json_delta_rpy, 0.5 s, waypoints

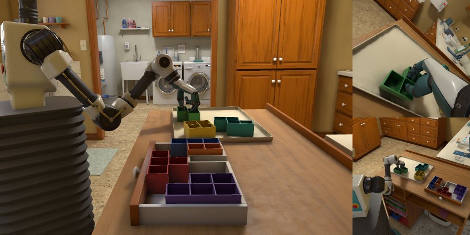R 550 -292 51, 0 0 -100, 84 -55 0, 18, tips 15 31 124, 24 63 125, 7 63 125, -10 41 66, -22 39 60. Base. Camera -135 -1229 314, 54 81 -25, 83 -56 -1

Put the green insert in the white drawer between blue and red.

{"arm": {"position": {"x": -0.2, "y": -0.3, "z": -9.9}, "grip": 0.17, "thumb": {"thumb_x": 0.0, "thumb_y": 2.0, "thumb_z": 0.0}, "index": {"index_x": 0.0, "index_y": -2.5, "index_z": 0.0}, "middle": {"middle_x": 0.0, "middle_y": -2.6, "middle_z": 0.0}, "ring": {"ring_x": 0.0, "ring_y": 0.0, "ring_z": -0.5}, "little": {"little_x": 0.3, "little_y": -0.4, "little_z": -0.5}}, "base": {"forward": -0.2, "left": 0.2, "turn_left": 0.1}}
